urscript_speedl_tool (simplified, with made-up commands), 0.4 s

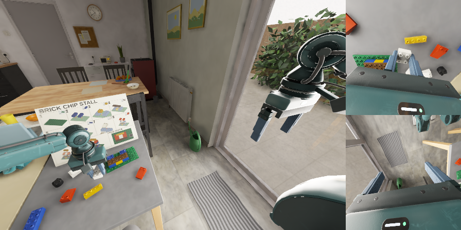R 291 225 259, 0 100 0, -95 0 -30, 110. L -320 473 281, 0 100 -2, -93 -1 -38, 31. Base. Camera 540, 0 54 84, 100 0 0

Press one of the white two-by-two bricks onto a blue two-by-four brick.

right: speedl(in_tool([0.000, 0.000, 0.000, 0.00, 0.00, 0.00]), a=5)
right: rq_move(0)
left: speedl(in_tool([-0.174, -0.147, -0.010, 0.01, 0.00, -0.30]), a=5)
left: rq_move(210)
set_base([0.000, 0.000, 0.000])
